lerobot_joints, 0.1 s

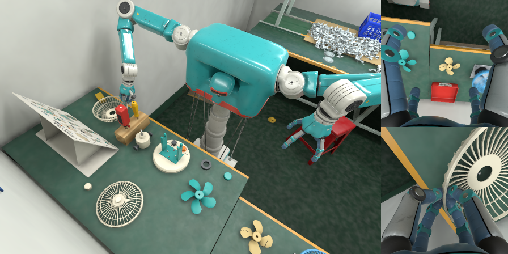R joints 52 99 -90 128 53 -47 127, 319 -471 67, 24 -11 -96, 35 -91 20, 0, tips 0 -7 121, 6 0 123, 0 6 123, -8 0 122. L joints 44 118 -20 130 126 -92 1, 262 397 368, -1 0 -100, -79 61 0, 124, tips 0 69 123, 69 0 124, 0 -69 124, -69 0 124. Torso joints 489. Base. Camera 823 265 901, -55 -31 -78, -57 82 8
{"right_j1.pos": 51.8, "right_j2.pos": 99.3, "right_j3.pos": -90.3, "right_j4.pos": 128.1, "right_j5.pos": 52.6, "right_j6.pos": -47.3, "right_j7.pos": 127.4, "right_grip.pos": 0, "right_thumb_x.pos": 0.0, "right_thumb_y.pos": -6.8, "right_thumb_z.pos": 121.0, "right_index_x.pos": 5.8, "right_index_y.pos": 0.0, "right_index_z.pos": 122.8, "right_middle_x.pos": 0.0, "right_middle_y.pos": 5.7, "right_middle_z.pos": 122.6, "right_ring_x.pos": -8.4, "right_ring_y.pos": 0.0, "right_ring_z.pos": 122.1, "left_j1.pos": 44.0, "left_j2.pos": 118.2, "left_j3.pos": -20.1, "left_j4.pos": 130.4, "left_j5.pos": 125.9, "left_j6.pos": -91.9, "left_j7.pos": 1.0, "left_grip.pos": 99, "left_thumb_x.pos": 0.0, "left_thumb_y.pos": 69.0, "left_thumb_z.pos": 123.3, "left_index_x.pos": 68.8, "left_index_y.pos": 0.0, "left_index_z.pos": 123.7, "left_middle_x.pos": 0.0, "left_middle_y.pos": -68.8, "left_middle_z.pos": 123.7, "left_ring_x.pos": -68.8, "left_ring_y.pos": 0.0, "left_ring_z.pos": 123.7, "t1.pos": 489.5, "forward.pos": 0.0, "left.pos": 0.0, "turn_left.pos": 0.0}

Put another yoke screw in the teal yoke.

{"right_j1.pos": 56.9, "right_j2.pos": 102.8, "right_j3.pos": -86.8, "right_j4.pos": 130.0, "right_j5.pos": 63.1, "right_j6.pos": -52.0, "right_j7.pos": 121.3, "right_grip.pos": 0, "right_thumb_x.pos": 0.0, "right_thumb_y.pos": 19.8, "right_thumb_z.pos": 97.4, "right_index_x.pos": -34.2, "right_index_y.pos": 0.0, "right_index_z.pos": 77.9, "right_middle_x.pos": 0.0, "right_middle_y.pos": -32.3, "right_middle_z.pos": 79.6, "right_ring_x.pos": 29.8, "right_ring_y.pos": 0.0, "right_ring_z.pos": 80.8, "left_j1.pos": 43.9, "left_j2.pos": 118.1, "left_j3.pos": -20.1, "left_j4.pos": 130.4, "left_j5.pos": 125.9, "left_j6.pos": -91.9, "left_j7.pos": 1.0, "left_grip.pos": 99, "left_thumb_x.pos": 0.0, "left_thumb_y.pos": 68.4, "left_thumb_z.pos": 123.5, "left_index_x.pos": 69.1, "left_index_y.pos": 0.0, "left_index_z.pos": 123.5, "left_middle_x.pos": 0.0, "left_middle_y.pos": -69.1, "left_middle_z.pos": 123.6, "left_ring_x.pos": -69.1, "left_ring_y.pos": 0.0, "left_ring_z.pos": 123.5, "t1.pos": 489.5, "forward.pos": 0.0, "left.pos": 0.0, "turn_left.pos": 0.0}
